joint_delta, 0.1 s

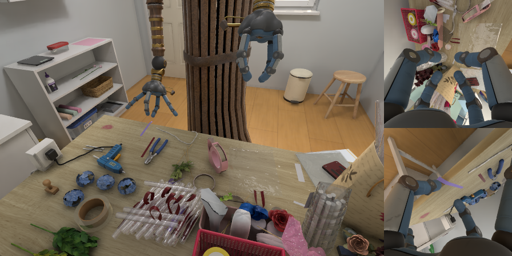R joints -3 -54 9 67 45 27 -6, -64 -445 764, 50 -44 -74, 56 -49 67, 44, tips 0 -32 179, 143 0 160, 0 32 179, -146 0 157. L joints 6 66 -120 115 23 -75 136, 423 -201 1108, 40 -30 -87, -92 -19 -35, 44, tips 0 32 179, 32 0 179, 0 -32 179, -31 0 179. Torso joints 699. Camera 868 -619 1361, -72 32 -61, 43 90 -3

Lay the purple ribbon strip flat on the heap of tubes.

R480540486419487571534501t500500501i504500496m500499500r500500500 L500500500500500500500501t500501500i501500500m500499500r500500500
